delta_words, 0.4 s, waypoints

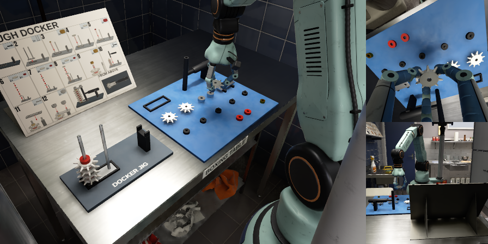R 130 475 757, 1 100 1, -99 1 15, 32, tips 0 -21 146, 23 11 147, -23 11 147. Base. Camera 598, 3 65 76, 100 -4 0

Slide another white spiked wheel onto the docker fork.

R left 113 up 38 near 95 tipnear 1 close 15t500502500i493498498m507498498 B500500500
